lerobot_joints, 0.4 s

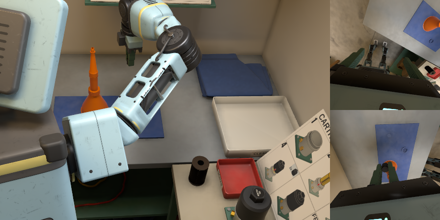R joints -26 125 33 79 117 -76 103, 520 -492 225, 1 1 -100, -100 6 -1, 18. L joints 126 3 -67 94 -72 112 -83, 364 -39 381, 0 0 -100, 0 -100 0, 110. Torso joints 451. Base. Camera -547 -108 1129, 63 -32 -71, -37 -93 9
{"right_j1.pos": -25.6, "right_j2.pos": 125.0, "right_j3.pos": 33.1, "right_j4.pos": 79.4, "right_j5.pos": 117.2, "right_j6.pos": -76.2, "right_j7.pos": 102.8, "right_grip.pos": 16, "left_j1.pos": 126.1, "left_j2.pos": 3.4, "left_j3.pos": -66.9, "left_j4.pos": 93.7, "left_j5.pos": -72.4, "left_j6.pos": 112.0, "left_j7.pos": -83.2, "left_grip.pos": 100, "t1.pos": 450.9, "forward.pos": 0.0, "left.pos": 0.0, "turn_left.pos": 0.0}

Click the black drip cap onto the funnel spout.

{"right_j1.pos": -19.0, "right_j2.pos": 129.2, "right_j3.pos": 36.0, "right_j4.pos": 76.6, "right_j5.pos": 120.9, "right_j6.pos": -86.2, "right_j7.pos": 104.0, "right_grip.pos": 8, "left_j1.pos": 126.1, "left_j2.pos": 3.4, "left_j3.pos": -66.9, "left_j4.pos": 93.8, "left_j5.pos": -72.5, "left_j6.pos": 112.0, "left_j7.pos": -83.2, "left_grip.pos": 100, "t1.pos": 451.1, "forward.pos": 0.1, "left.pos": 0.2, "turn_left.pos": 0.0}
